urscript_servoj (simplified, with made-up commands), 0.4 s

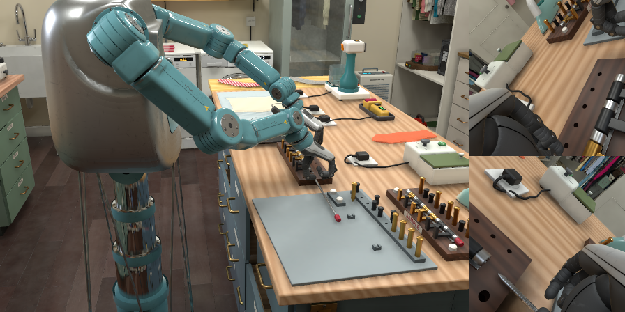R joints 42 -2 -53 58 2 -61 51, 549 -7 31, -1 0 -100, 100 3 -1, 5, tips 18 32 106, 18 62 108, 7 43 75. L joints 72 34 -105 68 -115 25 -153, 573 201 52, 0 0 -100, -90 43 0, 0, tips 15 -41 124, 21 -51 126, 4 -50 125. Torso joints 468. Base. Camera 172 -1263 632, 9 92 -37, 99 -10 0
right: servoj([0.7310, -0.0314, -0.9322, 1.0165, 0.0405, -1.0643, 0.8924])
right: rq_move(241)
right: set_thumb([0.018, 0.032, 0.106])
right: set_index([0.018, 0.062, 0.108])
right: set_middle([0.007, 0.043, 0.075])
left: servoj([1.2528, 0.5890, -1.8274, 1.1840, -2.0116, 0.4344, -2.6690])
left: rq_move(255)
left: set_thumb([0.015, -0.041, 0.124])
left: set_index([0.021, -0.051, 0.126])
left: set_middle([0.004, -0.050, 0.125])
set_torso([0.468])
set_base([0.000, 0.000, 0.0000])

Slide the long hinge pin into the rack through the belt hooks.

right: servoj([0.7688, -0.0378, -1.0188, 0.9141, 0.0823, -0.9852, 0.9525])
right: rq_move(240)
right: set_index([0.017, 0.062, 0.107])
left: servoj([1.2153, 0.5437, -1.8678, 1.0901, -1.9725, 0.3607, -2.7013])
left: set_thumb([0.015, -0.044, 0.123])
left: set_index([0.021, -0.048, 0.125])
set_torso([0.467])
